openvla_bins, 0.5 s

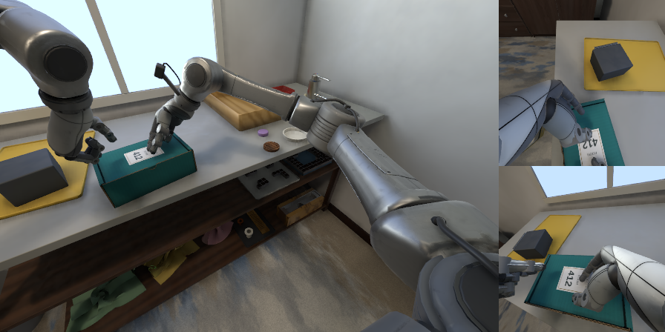R -262 -51 536, -39 92 -5, -58 -20 79, 14, tips 15 29 134, 16 73 135, 7 47 81, -11 43 71. L -344 -47 468, 5 17 98, 59 -80 11, 18, tips 15 -27 134, 17 -74 135, 7 -47 80, -11 -43 71. Base. Head -22 38. Camera 392, 0 -79 -62

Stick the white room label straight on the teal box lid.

128 123 124 128 128 128 64 128 128 128 128 127 128 128 128 128 128 128 128 116 152 44 143 136 129 47 128 128 128 128 128 128 128 128 128 128 128 128 128 128 128 128 128
